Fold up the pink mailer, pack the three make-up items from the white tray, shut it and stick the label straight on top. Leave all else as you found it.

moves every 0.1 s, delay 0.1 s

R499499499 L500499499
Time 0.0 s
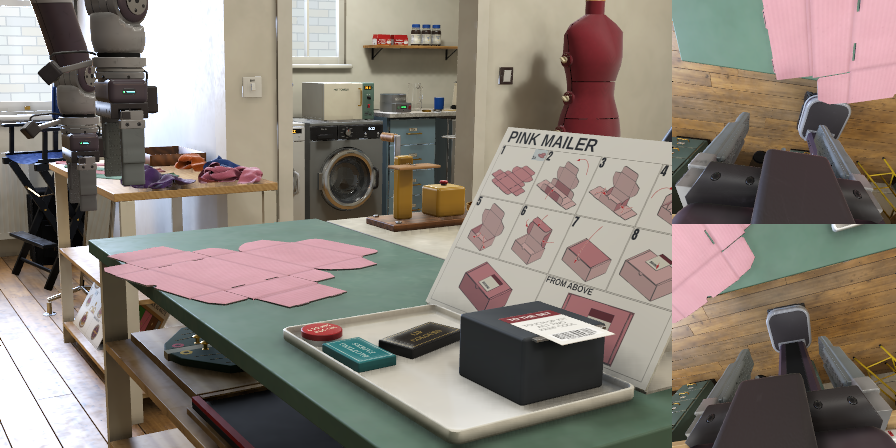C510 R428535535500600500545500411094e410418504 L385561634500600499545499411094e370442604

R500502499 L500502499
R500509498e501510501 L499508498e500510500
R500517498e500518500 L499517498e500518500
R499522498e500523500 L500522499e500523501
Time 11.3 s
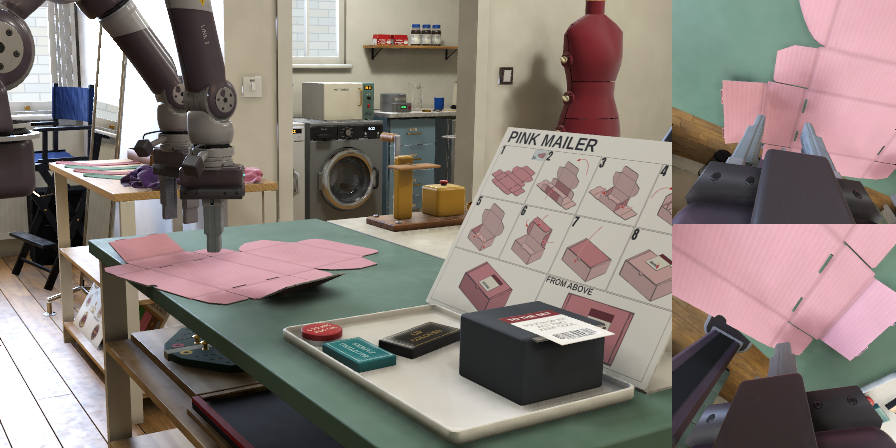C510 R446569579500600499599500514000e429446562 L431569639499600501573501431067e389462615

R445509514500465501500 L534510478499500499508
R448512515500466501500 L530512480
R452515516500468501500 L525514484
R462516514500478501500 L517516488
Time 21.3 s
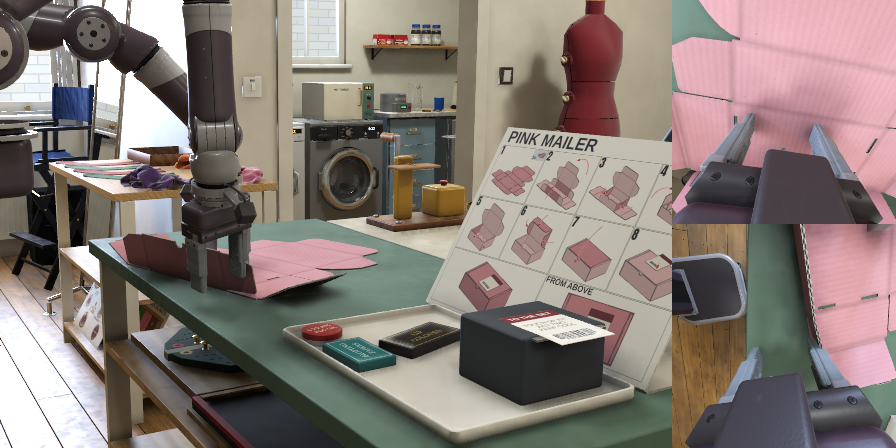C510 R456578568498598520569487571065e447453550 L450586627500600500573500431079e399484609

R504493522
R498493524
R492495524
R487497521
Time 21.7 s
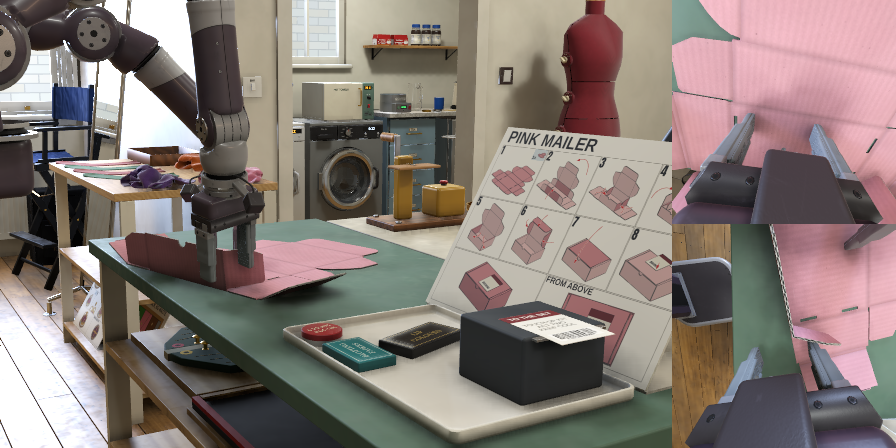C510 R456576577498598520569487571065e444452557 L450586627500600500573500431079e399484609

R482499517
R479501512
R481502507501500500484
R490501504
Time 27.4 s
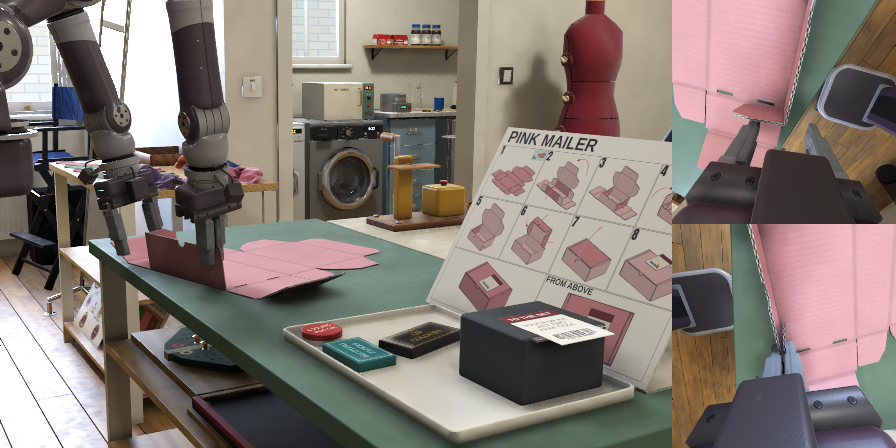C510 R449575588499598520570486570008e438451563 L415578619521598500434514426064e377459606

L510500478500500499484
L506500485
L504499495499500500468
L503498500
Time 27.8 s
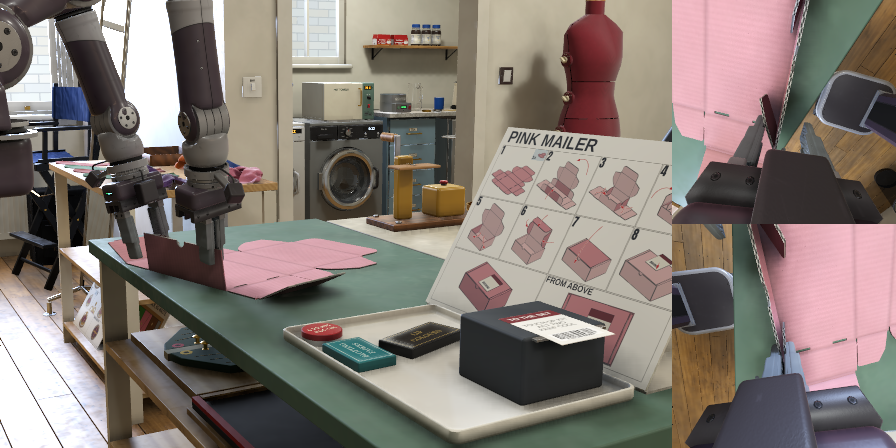C510 R449575588499598520569486571008e438451563 L419578612521598500434514426035e379459602

L503498501500500500484
L502498500
L502498500500500500483
L502498500
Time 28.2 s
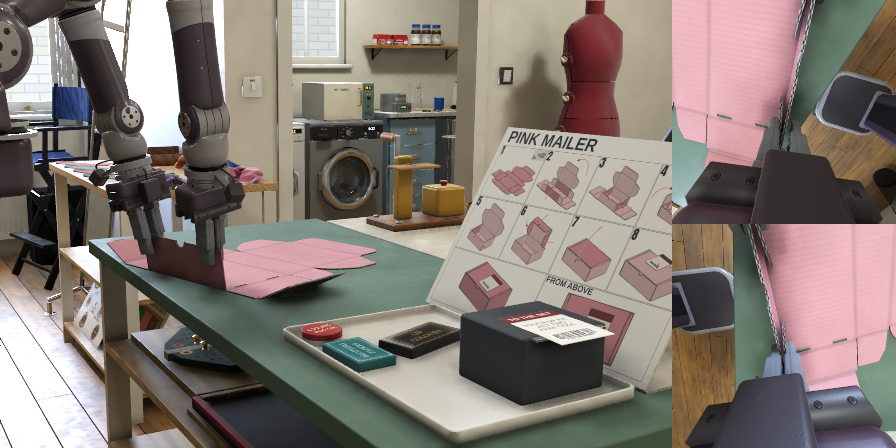C510 R449575588499598520569486571008e438451563 L421577613521598500434514426009e380458602

L502499500
L502499499
hold
hold
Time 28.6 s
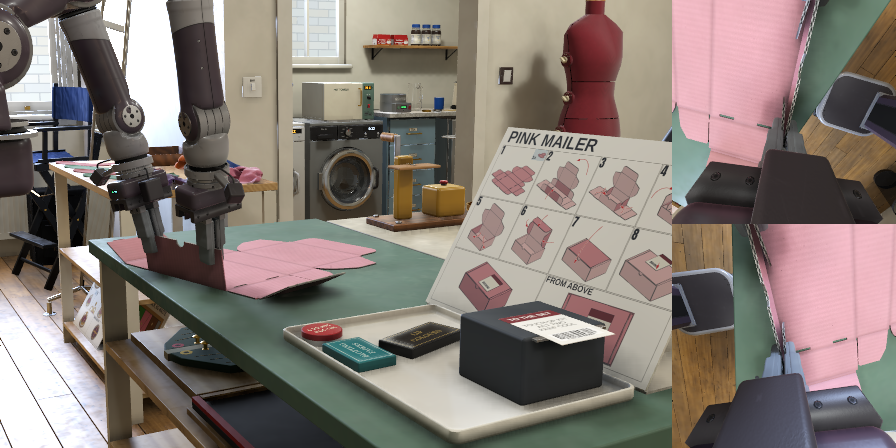C510 R449575588499598520570486570008e438451563 L421577613521598500435514426009e380458603

R499502499500501501500 L504499499500503500500
R500500497500503501500 L506499500500505500500
R500499496501505501500 L508499500500507500500
R499499495501506501500 L508499500500507500500
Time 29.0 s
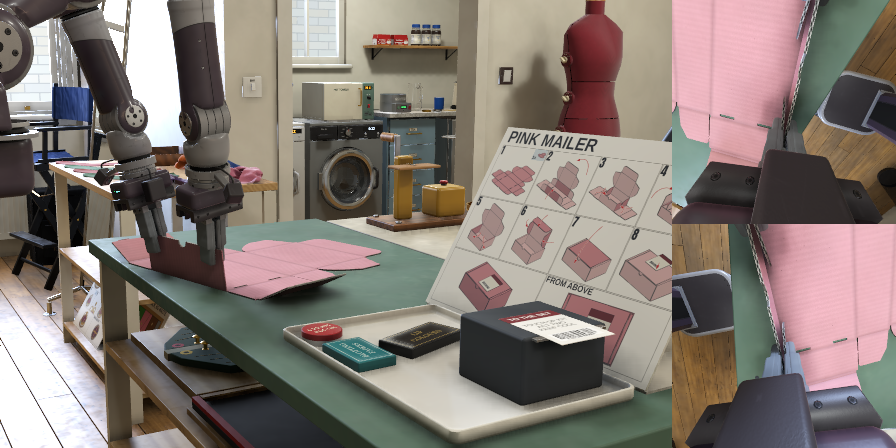C510 R450575587500598520574487566008e438451563 L423577614521598499431515430009e381459603

R499499495501506500500 L508499500499508500500
R499499495501507500500 L510500500499509500500
R500499495501507501500 L511499500500509500500
R500499496501506501500 L510499500500508500500
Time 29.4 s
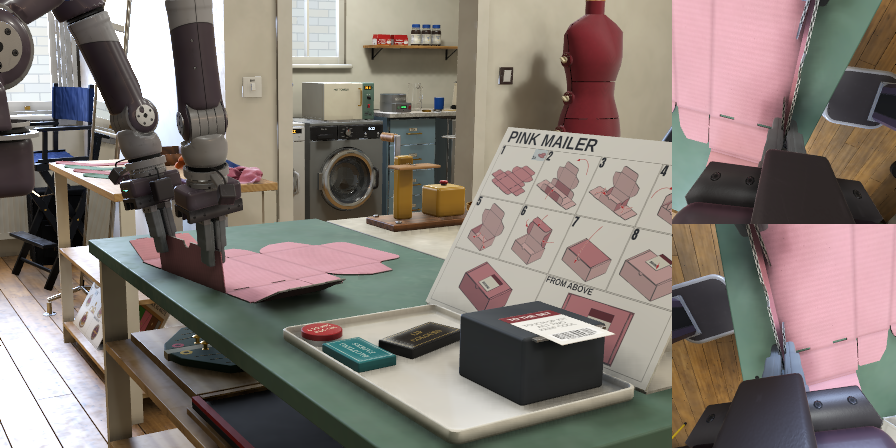C510 R450575584502598520581487558008e438451561 L427577614521598497423514438009e382460604

R500500496501506500500 L510500500500508500500
R500500497501506500500 L509500500500508500500
R499499497501505500500 L508499500500507500500
R499499498501504500500 L507499500500505500500
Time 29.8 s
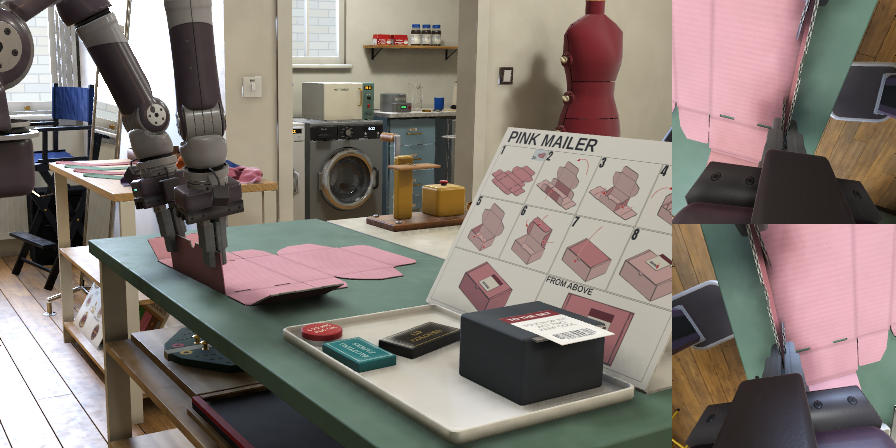C510 R451575583504598519586487549008e437451560 L431577615520598494417514446009e384462604

L504500499500503500500
L501500499
hold
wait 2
L499499498 B501501499
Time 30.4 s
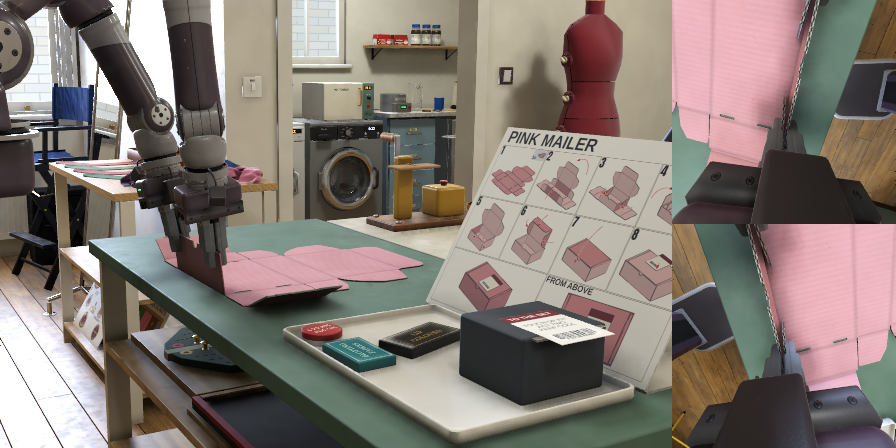C510 R451575582505598519587487547008e437451560 L432577615520598494416514448008e384463605

R497499500 L498499498500500500500 B502502497
R496499500501498500500 L496499498 B504503495
R495499500501498500500 L495500497500499500500 B505504493
R495500500501497500500 L494500496 B506505491
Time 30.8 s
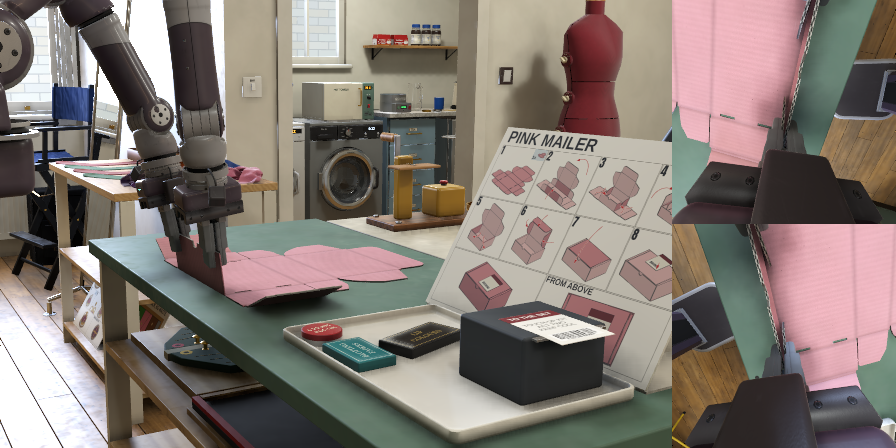C510 R451575582505598519587487547008e437451560 L432577615521598494416515448008e384462605

R494499500501497500500 L493500496499499501500 B506506490
R494499499501497500500 L493499495499498501500 B507507488
R493499499501496500500 L492499495 B509508487
R493499499501496500500 L491499494500498500500 B510508486
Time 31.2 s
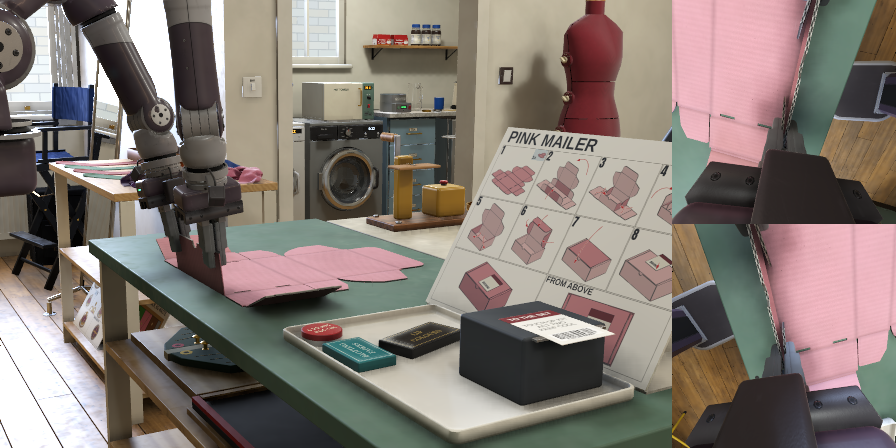C510 R451575582504598519587487547008e438450561 L432577614520598494416514448008e386461608

R493500499501496500500 L491500494500497500500 B510509485
R492500498501495500500 L490500493499497500500 B511510484
R491499498501495500500 L489499493499497501500 B511510483
R491499498501496500500 L489499493499497501500 B512510482
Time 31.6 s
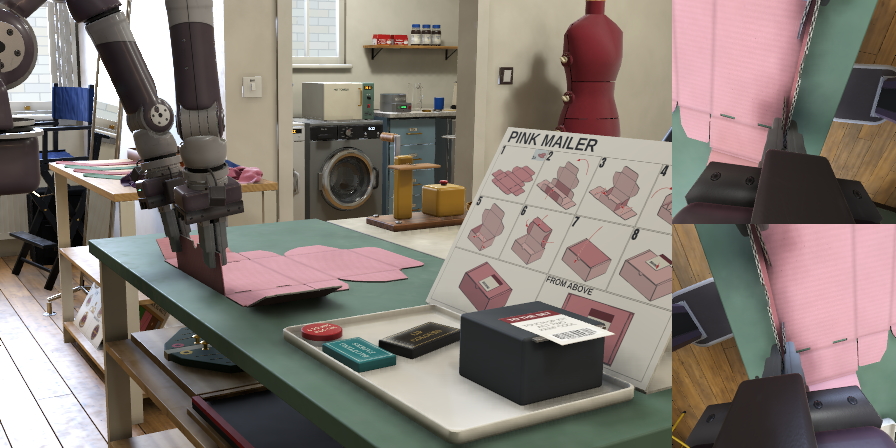C510 R451575582504598519587487547008e438450562 L432577615521598494416515448008e388459610

R491499498501495500500 L489499492500497501500 B512511481
R491499498501495500500 L489499493500497500500 B512511481
R491499498501495500500 L488500493499497500500 B512511481
R490500498501495500500 L488500492499497501500 B513511481
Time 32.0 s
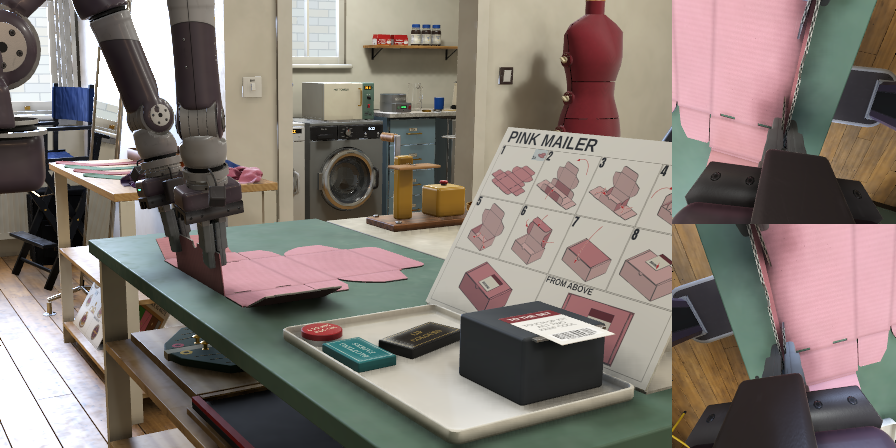C510 R451575582504598519587487547008e438450563 L432577615521598494416515448008e389458613

R491500498501495500500 L489500492499497501500 B513511482
R491499498501496500500 L490499493500497501500 B512510482
R492499499502496500500 L490499493500498500500 B512510482
R491499498502496500500 L490499492500497500500 B512510483
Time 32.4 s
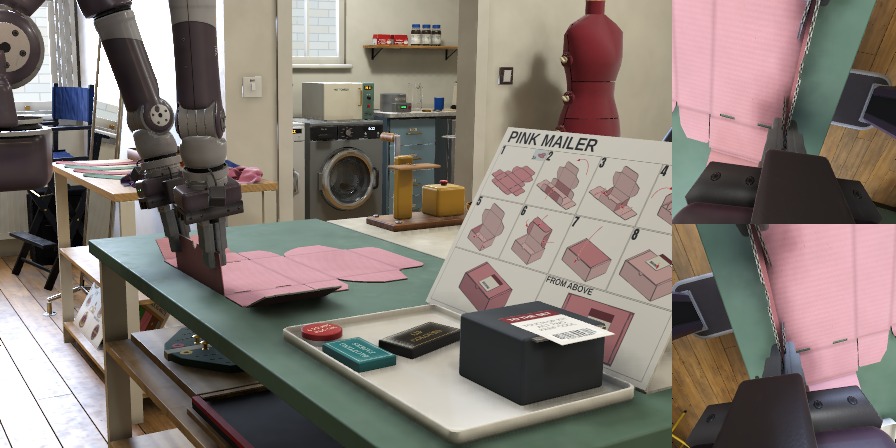C510 R451575582504598519588487547008e439450564 L432577615520598494416515448008e392457616

R491500498501496500500 L490500492499497501500 B511510484
R492500500501496500500 L491500494499498501500 B510509484
R492499500501496500500 L491500494499498500500 B509508485
R493499499501496500500 L492499494500498500500 B509508487
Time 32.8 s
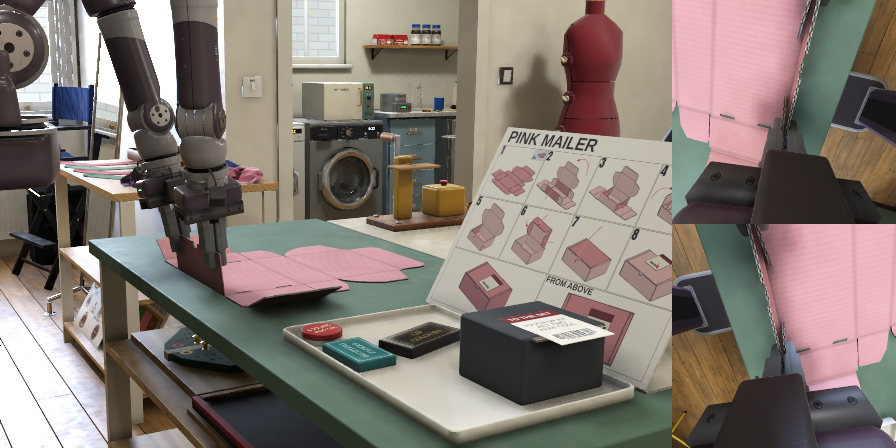C510 R451575582504598519588487546008e440450565 L432577615520598494416514448008e393456618

R493500499 L493499494 B508507489
R494500500501497500500 L495500495499499501500 B507506490
R495499500 L495500495 B506505491
R496499500502497500500 L496499496500499500500 B504504493
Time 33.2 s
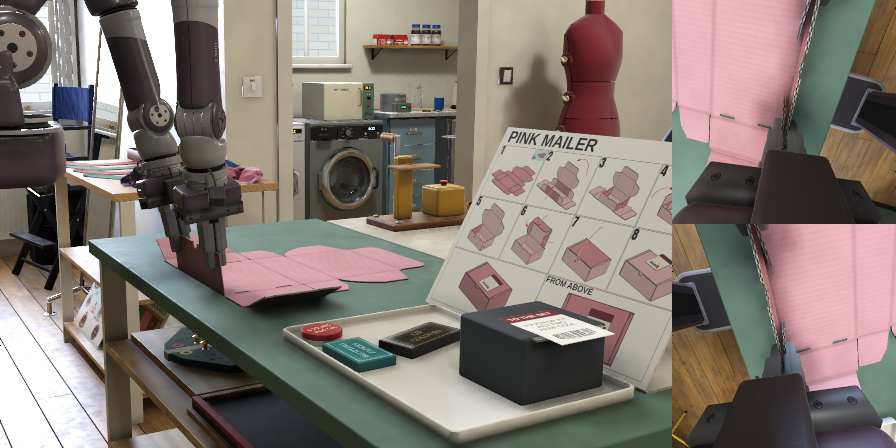C510 R451575582504598519588487547008e440450566 L432577615520598494415514448008e394456620

R496499501 L498499496 B503503495
L498500496 B502502496
hold
hold
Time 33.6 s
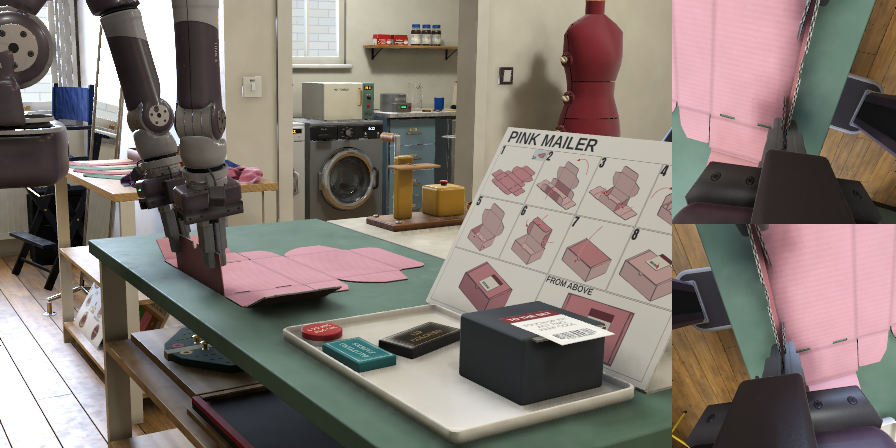C510 R451575581504598519588487547008e440450565 L432577614520598494416515449008e395456620

hold
R498499502501499500532 L501499498499501500532
hold
R500500502501499500540 L500500500500500501535
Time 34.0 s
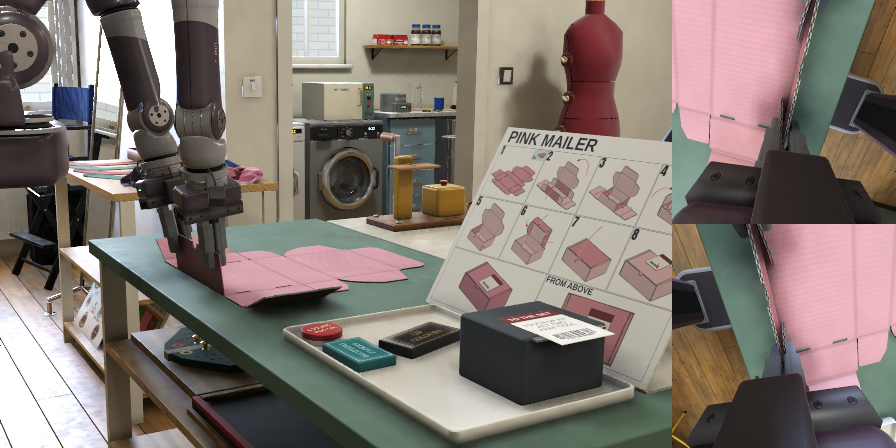C510 R451575582504598519587487547032e440449566 L433577614521598494415515449040e394456620

R503499503501500500525 L503499503
R507498504501500500533 L507498505500500500525
R508498504 L508497505
R508497504 L508498505
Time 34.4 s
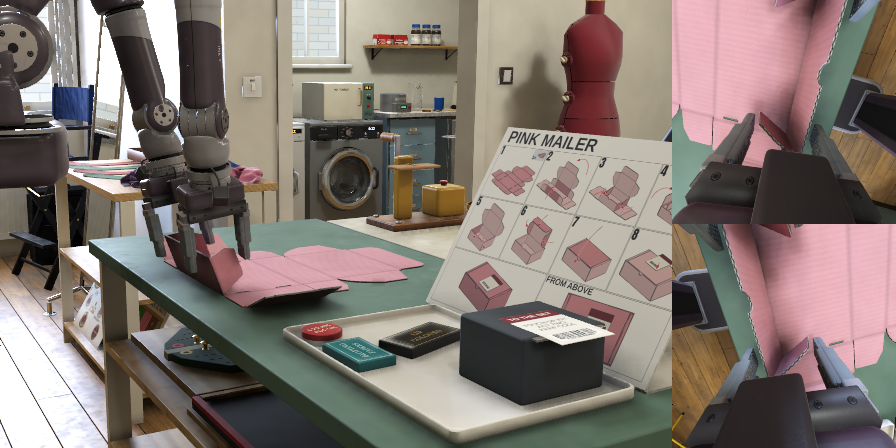C510 R453575583504598520587487547090e442449567 L435577615520598494415514449090e397456621

R508497505 L508497505
R507495505500500499500 L507495505
R505486504501500495500 L504488503500500501500
R503477502503500491500 L500481501501500504500
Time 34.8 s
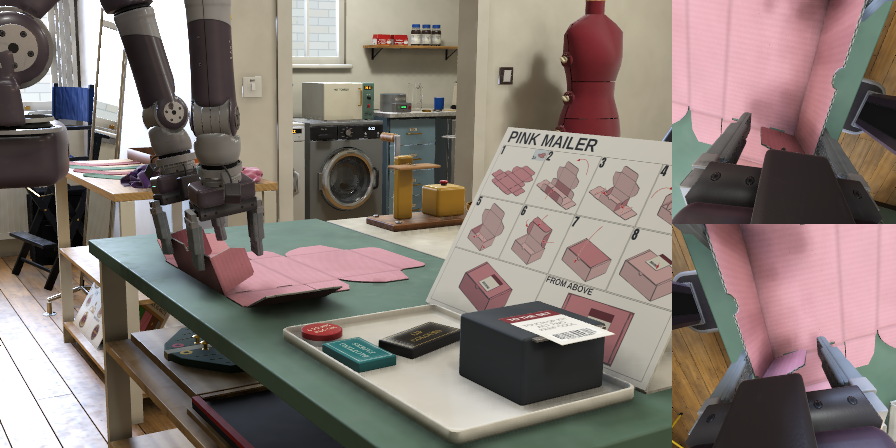C510 R457573585505598520587486547090e441447567 L439575617520598494415514449090e400453622

R501477501504501488500 L497480500502501507500
R501483501504501486500 L495485499502501510500
R502485501505500484500e460501482 L495487499502501512500e516491498
R502483502506500482500e465500485 L495485501503500514500e507492496
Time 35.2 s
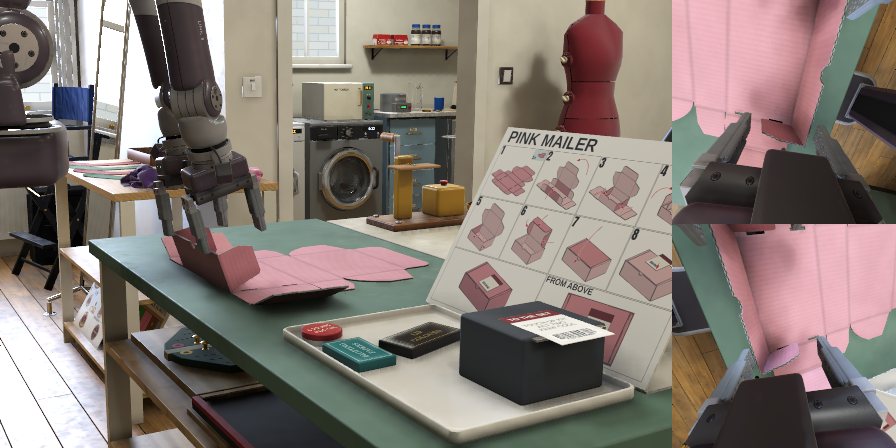C510 R459564586524593526583466545090e424445559 L438567617508600495414505450090e409444621

R506482500505503483496e477497492 L496483506504497513496e504493499
R518485497503513494500e500493500 L503485518503487508500e501496500
R529491495503522508478e507495503 L510489529502476502478e501498518
R535498495503527514500e522498503 L514495536501471500500e500498512
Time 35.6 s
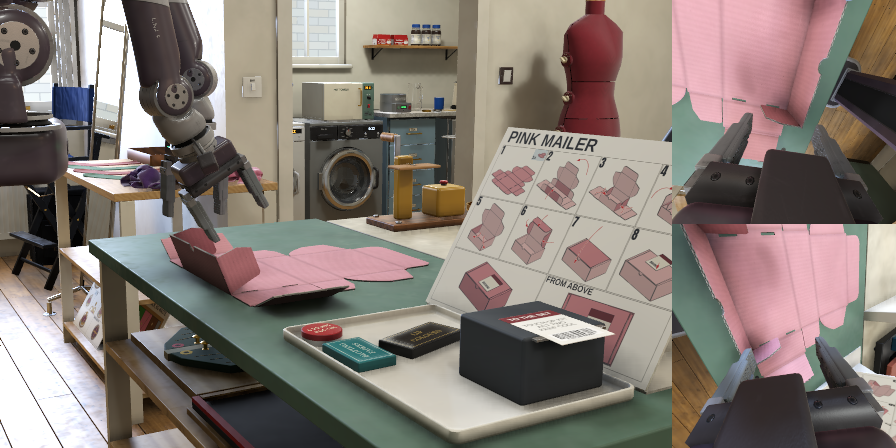C510 R464558585541587527581451532071e421443557 L438561622494600500421495439071e409442624

R536501494503527514477 L514499536501471499478
R532504494502524512500 L512502532501475499500
R527504493502521509500 L510503527501478499500
R521503494502518507500 L507503521501482498500
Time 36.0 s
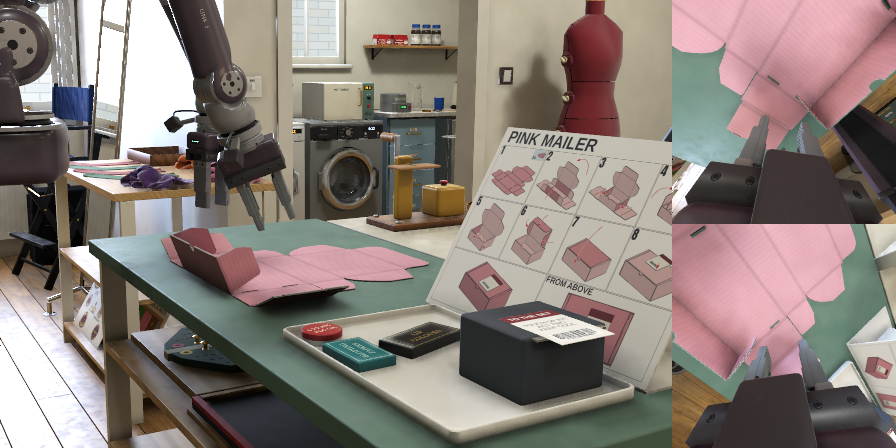C510 R479559584532593517595468497041e435443560 L444561637495600498451496413042e411444633

R512502496501510504500 L504501512501490499500
hold
hold
hold
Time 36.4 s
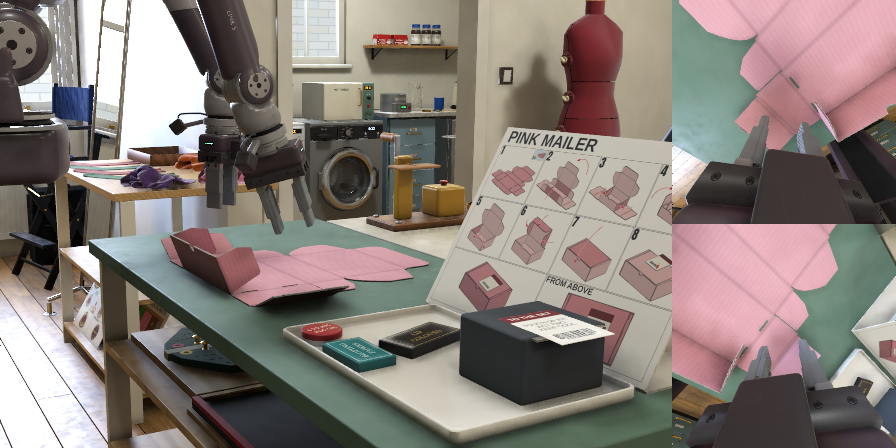C510 R484560583529595514595473484041e439443561 L446562641496600498463497407042e411445635

hold
L499499500
R500499500
R501500499501502501479 L500500502500498499478
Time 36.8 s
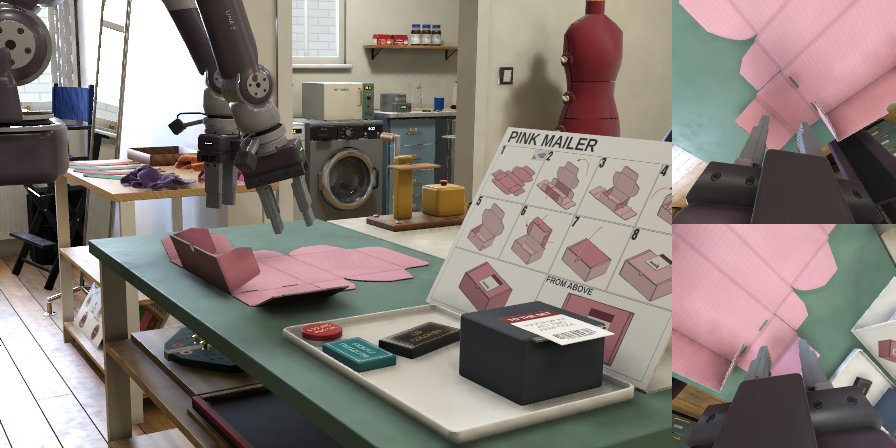C510 R484560583529595514595473484041e440442562 L446562641496600499463497407042e411445635

R505501499501505503500 L502501506500495499500
R508503499501508504500 L503502510500492500500
R511504498501509504500 L504503512500490500500
R512504497501509504500 L504503511501490499500
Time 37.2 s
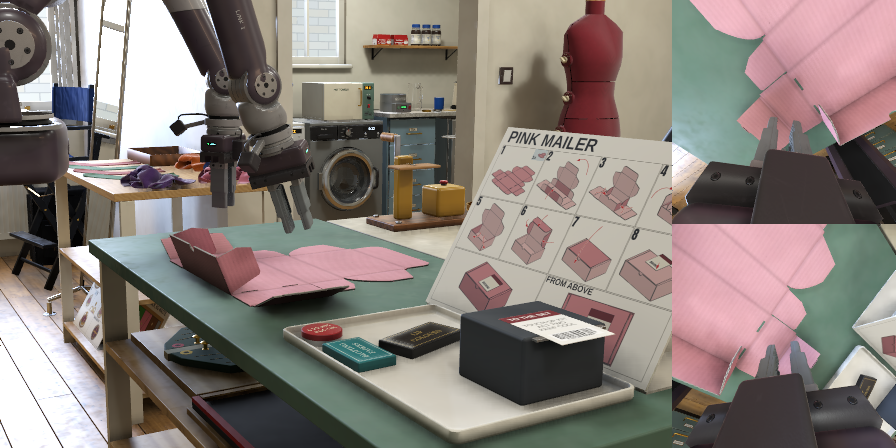C510 R486561582527596512594477476020e445443563 L448563644496600498471497404020e412447638

R511503498501509504500 L503503511501490499500
R512505498502512505480 L504504514500488499480
R519511496501519508500 L508510522500480499500
R525517495501526510500 L510516527501474499500
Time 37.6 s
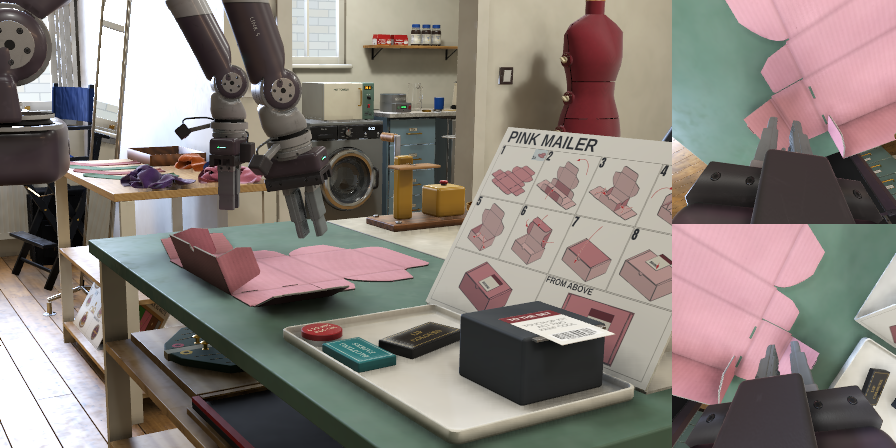C510 R492564581521597510590485459000e451448563 L450565650498600498489498401000e414451642

R523521496500529511500 L510520525501471499500
R516521497499530511500 L507521519501470498500
R507519497498529510500 L503519511501470498500
R501515498498526508500 L501515504501474498500
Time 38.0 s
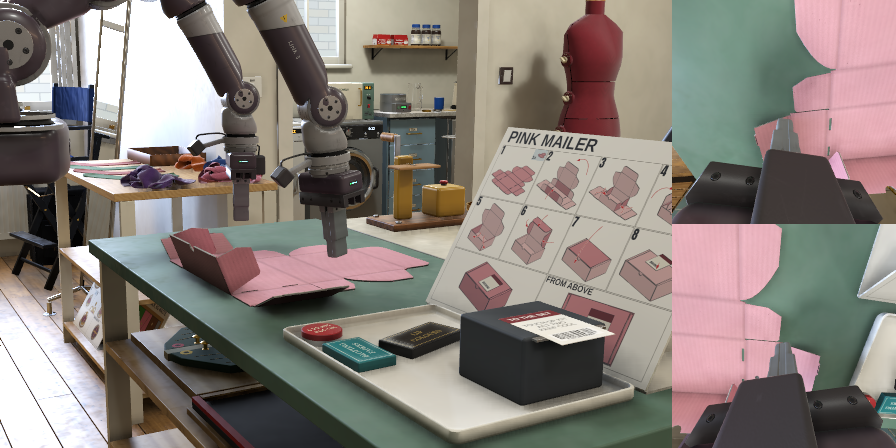C510 R502573580506600502566498425000e459461564 L454574660499600499533499406000e416459647

R499508499499515504500 L499508501501485499500
hold
hold
hold
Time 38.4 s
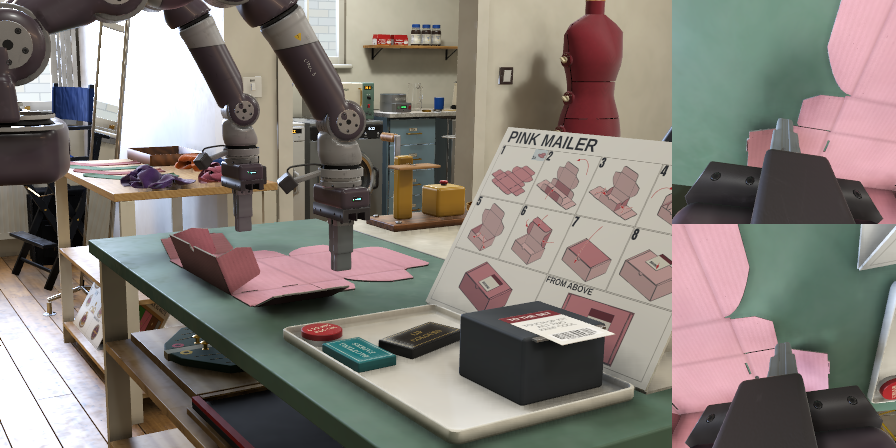C510 R502576579501600500551500414000e460464564 L454577660500600500550500413000e417461648

hold
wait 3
R503509500 L503509498
R506519501 L507519496
R506522501 L508521497
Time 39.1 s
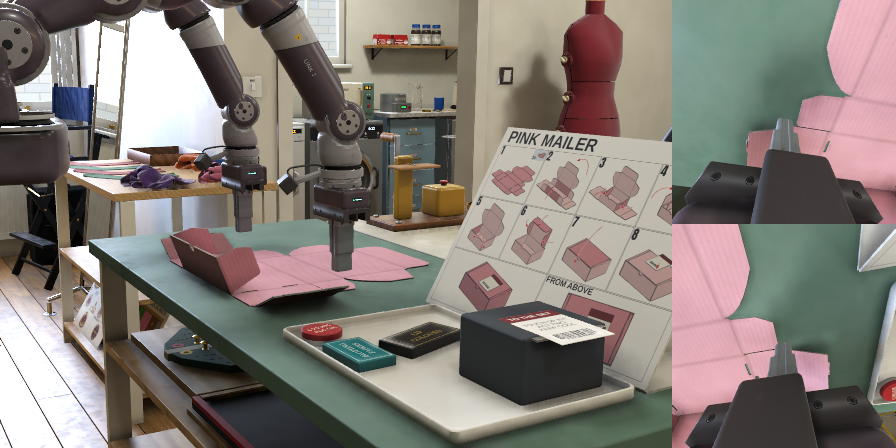C510 R503579580501600500551500414000e462469564 L455580660500600500550500413000e419466647

R504517501 L505517498
R500512500500499499500 L501512499500499499500
R498508500 L500508499
R498503502 L500504498
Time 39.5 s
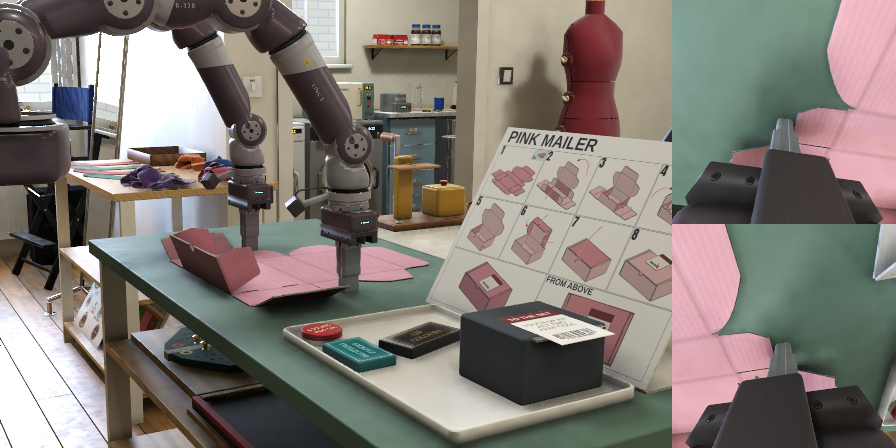C510 R505587580501600500551500414000e463474565 L458587659500600500551500414000e421471647

R497502504 L501503495
R496502506 L503502493
R496501506 L504502493
R496498504 L503499494
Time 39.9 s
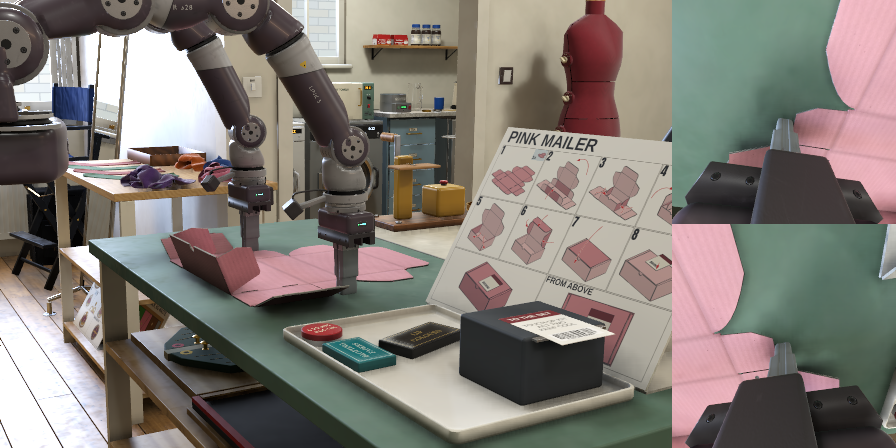C510 R504587581502600500552499414000e462474566 L458587658500600500550500414000e421471646

R497495503 L502496495
R497492503 L502492495
R496490504 L502489495
R494488505 L502488494
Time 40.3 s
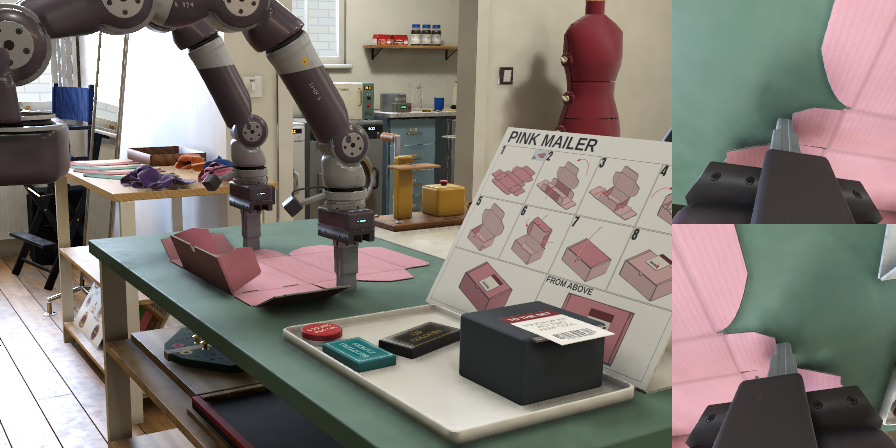C510 R504585582502600499551498414000e462472566 L459585657500600501551501414000e421469645

R494487506 L503487494
R494488507 L504486492
R493489508 L505487491
R493490509 L506489490
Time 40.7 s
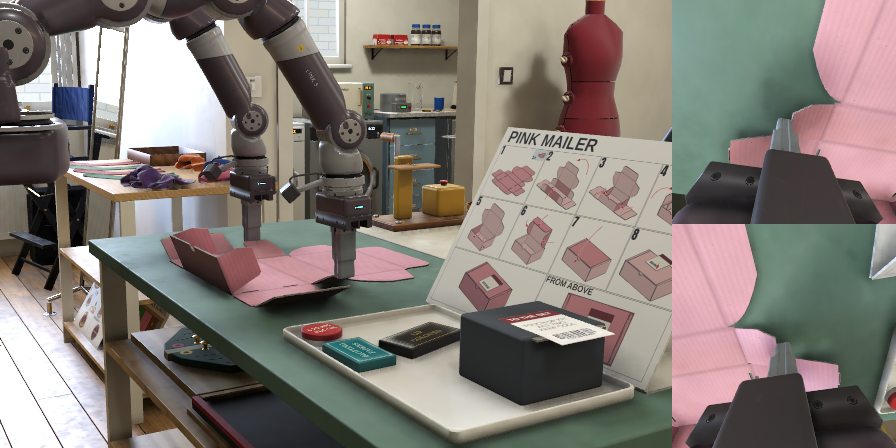C510 R503579583503600499551498414000e460467567 L459580656500600501551501414000e420465644

R492493510 L506492489
R493496509 L506495489
R493498508 L506498491
R495501506 L504501493
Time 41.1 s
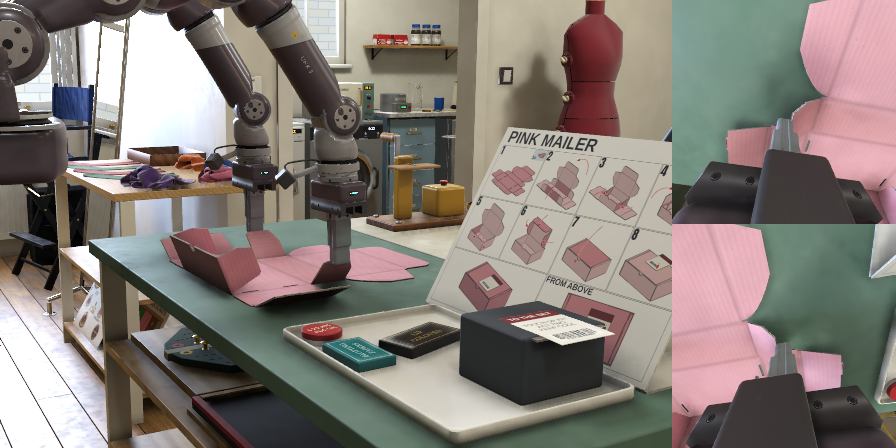C510 R501575586503600500551498414000e458464569 L461575653500600501551501414000e420463642

R497504502502500502500 L502504496498501498500
R503502494507500503500 L497503504494500495500
R506503487512500504500 L492502511490499491500
R507506486515500504500 L490506514489500489500
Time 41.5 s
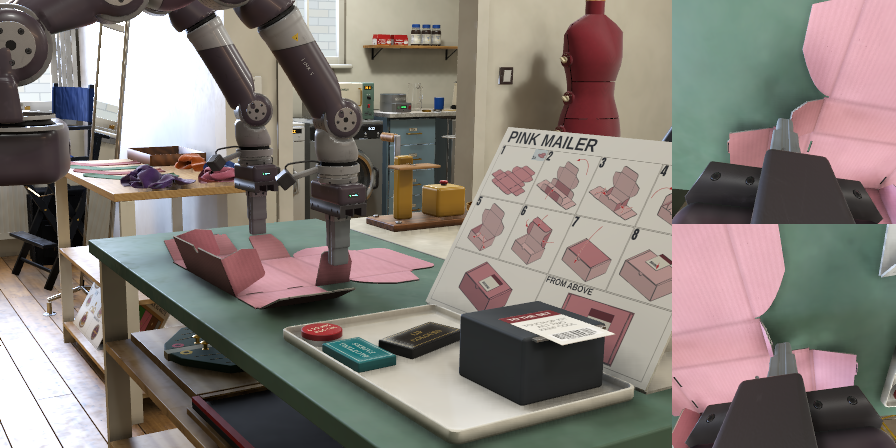C510 R502576586499600506551506414000e461466564 L461577653505600495551493414000e418463646

R506511488516501504500 L491512513489500488500
R505516492516501505500 L495517510489499488500
R503518496515500504500 L498518507489499489500
R501512498509500502500 L499511503493500493500
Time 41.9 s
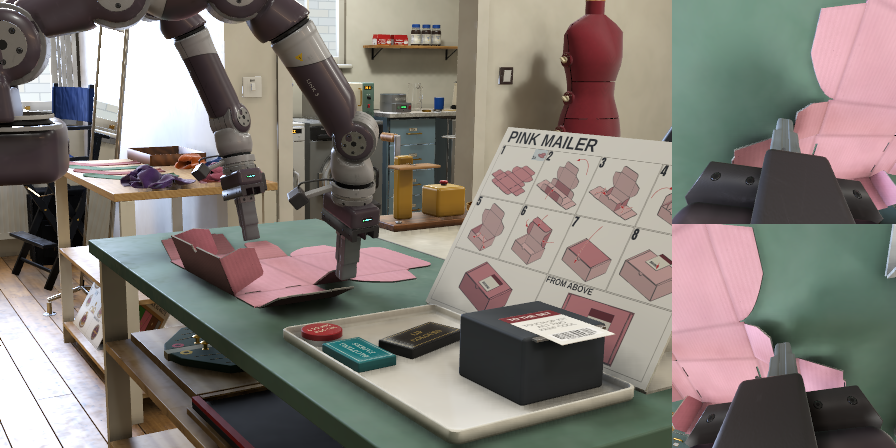C510 R504582581492595529549529418000e466475554 L459583658521595479549471418000e414469656

hold
R498499500501500500500
hold
hold
